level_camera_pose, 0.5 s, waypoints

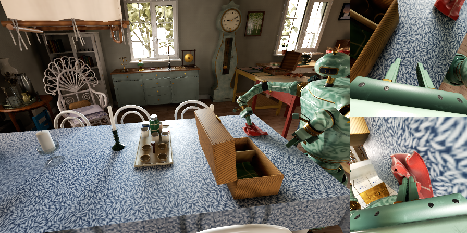R 564 643 1134, 10 65 -75, -8 76 65, 3. L 572 510 685, -19 90 40, 92 1 40, 40. Base. Camera 683, -1 44 90, 100 3 0
R641661534510565425492576565003 L643627421481590540592501540040 B500500500

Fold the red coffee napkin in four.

R641663535510565425492576565000
